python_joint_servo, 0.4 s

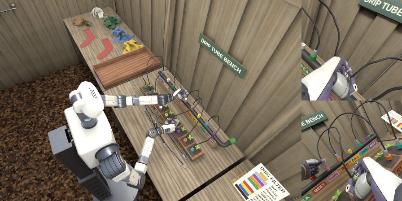R joints 12 6 -44 92 -56 -45 144, 601 17 936, 74 60 -31, 66 -75 12, 0, tips 19 33 107, 19 52 108, 7 43 74, -10 40 66, -22 39 59. L joints 39 14 -39 73 -19 -37 127, 781 97 1015, 71 -60 -37, -67 -74 -7, 0, tips 18 -34 106, 19 -52 108, 7 -43 74, -10 -40 66, -22 -39 60. Torso joints 784. Base. Camera 83 -585 2204, 28 53 -80, 88 -48 -1
right.servo_j([0.211, 0.104, -0.769, 1.598, -0.984, -0.792, 2.516])
right.gripper.move(0.000)
right.move_thumb(0.019, 0.033, 0.107)
right.move_index(0.019, 0.052, 0.108)
right.move_middle(0.007, 0.043, 0.074)
right.move_ring(-0.010, 0.040, 0.066)
right.move_little(-0.022, 0.039, 0.059)
left.servo_j([0.682, 0.251, -0.679, 1.283, -0.330, -0.640, 2.221])
left.gripper.move(0.000)
left.move_thumb(0.018, -0.034, 0.106)
left.move_index(0.019, -0.052, 0.108)
left.move_middle(0.007, -0.043, 0.074)
left.move_ring(-0.010, -0.040, 0.066)
left.move_little(-0.022, -0.039, 0.060)
torso.move(0.784)
base.move(0.000, 0.000, 0.000)

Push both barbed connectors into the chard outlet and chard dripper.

right.servo_j([0.213, 0.102, -0.767, 1.575, -0.997, -0.781, 2.534])
right.move_thumb(0.020, 0.055, 0.093)
right.move_index(0.024, 0.033, 0.093)
right.move_middle(0.007, 0.043, 0.071)
right.move_ring(-0.010, 0.040, 0.063)
right.move_little(-0.021, 0.040, 0.057)
left.servo_j([0.683, 0.252, -0.693, 1.263, -0.344, -0.628, 2.247])
left.move_thumb(0.020, -0.051, 0.097)
left.move_index(0.022, -0.037, 0.097)
left.move_middle(0.007, -0.043, 0.072)
left.move_ring(-0.010, -0.040, 0.064)
left.move_little(-0.021, -0.039, 0.058)
